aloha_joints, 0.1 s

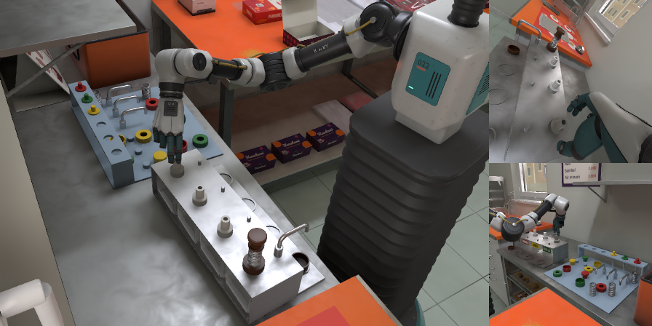R joints 29 43 89 71 -89 -44, 508 -402 985, 3 1 -100, 65 76 2, 57, tips 15 11 125, 24 83 125, 7 83 125, -10 41 64, -22 39 59. Torso joints 395. Base. Camera 1085 408 1834, -54 -52 -67, -74 67 7
[0.498, 0.756, 1.549, 1.231, -1.561, -0.766, 0.60, 0.015, 0.011, 0.125, 0.024, 0.083, 0.125, 0.007, 0.083, 0.125, -0.010, 0.041, 0.064, -0.022, 0.039, 0.059, 0.395, 0.000, 0.000, 0.000]

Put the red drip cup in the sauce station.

[0.412, 0.922, 1.552, 1.417, -1.483, -0.861, 0.65, 0.015, 0.008, 0.125, 0.024, 0.086, 0.125, 0.007, 0.086, 0.125, -0.010, 0.040, 0.065, -0.021, 0.039, 0.059, 0.395, 0.000, 0.000, 0.000]
